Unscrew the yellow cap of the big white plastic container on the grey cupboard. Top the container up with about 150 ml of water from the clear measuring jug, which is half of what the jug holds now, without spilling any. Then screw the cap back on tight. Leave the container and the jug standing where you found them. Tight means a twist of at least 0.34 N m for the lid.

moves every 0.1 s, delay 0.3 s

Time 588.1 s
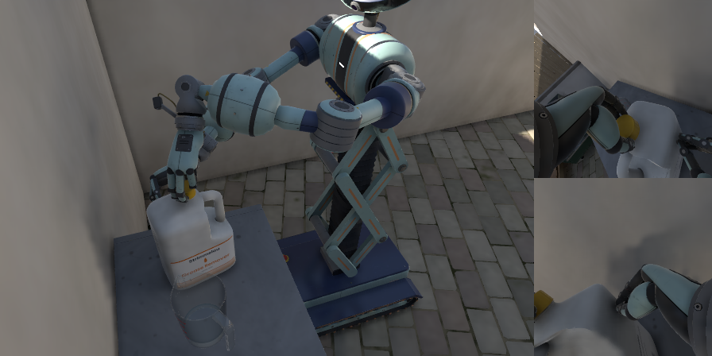C542 R433681422512535407401500487000t514541623i521551626m504550625r488551622e490660544 L451654411500600499527501596040t516482624i524427625m506428625r490460562e542618418

Lt500476495i499513497r500499497
hold
Lt501471493i498515497m500515495r500499498
L502502501t502468491i498516496m499516494r500499498
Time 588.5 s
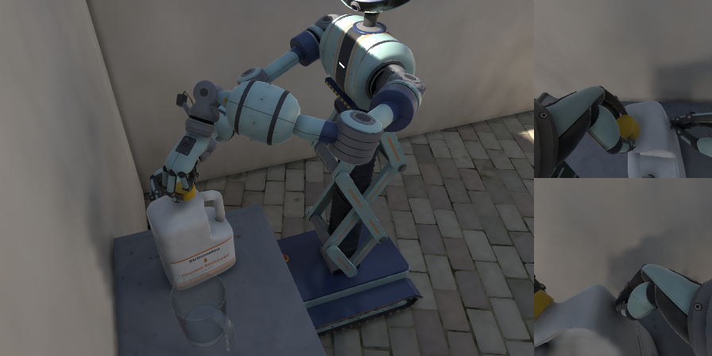C542 R433681422512535407401500487000t514542623i521551626m504550625r488551622e490660544 L451654411499600499552501586040t516483624i524427625m506428625r490459559e548620414

L502504501r500499499
L502505501r500499499
L502506501
L502507501500507499500
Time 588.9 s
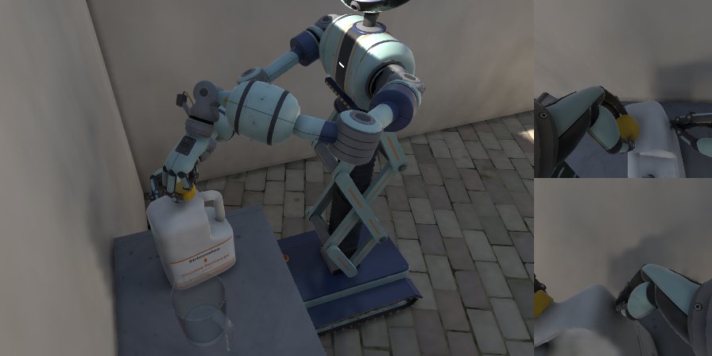C542 R433681422512535407401500487000t514542623i521551626m504550625r488551622e491660544 L451654411499600500551501586039t515482624i524428625m505429625r490458556e548620414

L502508500500516499500
L502508500500521499500
L502508500500522499500
L502509500501523499500
